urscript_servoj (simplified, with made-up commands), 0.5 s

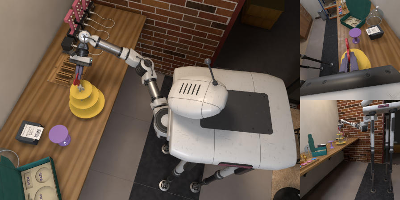R joints 72 95 -67 66 -44 101 -70, 742 -228 1151, 13 75 -64, 98 -17 0, 4. Torso joints 635. Base. Camera 339 424 2317, 0 -43 -90, -99 -9 5
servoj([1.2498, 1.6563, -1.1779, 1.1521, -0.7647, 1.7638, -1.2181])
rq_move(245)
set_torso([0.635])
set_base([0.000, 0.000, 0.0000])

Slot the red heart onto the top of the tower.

servoj([1.2638, 1.6215, -1.1916, 1.1854, -0.7865, 1.7413, -1.2305])
rq_move(255)
set_base([0.000, 0.000, 0.0003])
